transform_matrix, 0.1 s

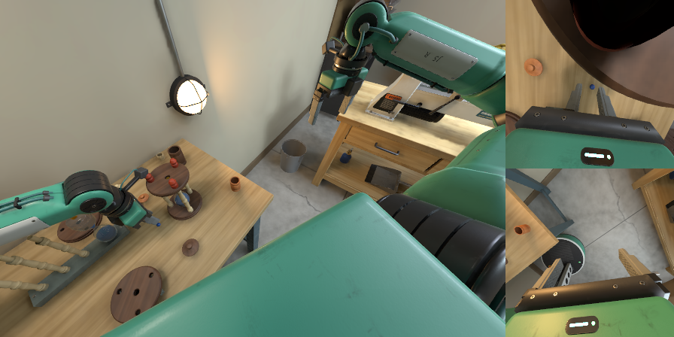R 408 -436 280, 0 0 -100, 0 -100 0, 110. L 462 152 52, 7 -16 -98, -91 -42 0, 30. Base. Camera 122 -36 567, 56 -29 -78, -46 -89 0
right matrix: 1.000 0.001 -0.002 0.408 0.001 -1.000 0.002 -0.436 -0.002 -0.002 -1.000 0.280; gripper: 0.110
left matrix: 0.409 -0.910 0.073 0.462 -0.895 -0.415 -0.165 0.152 0.180 0.002 -0.984 0.052; gripper: 0.030
base: 0.000 0.000 0.000

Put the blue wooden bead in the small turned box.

right matrix: 1.000 0.001 -0.001 0.408 0.001 -1.000 0.001 -0.436 -0.001 -0.001 -1.000 0.280
left matrix: 0.410 -0.909 0.077 0.463 -0.894 -0.417 -0.165 0.151 0.182 -0.001 -0.983 0.044
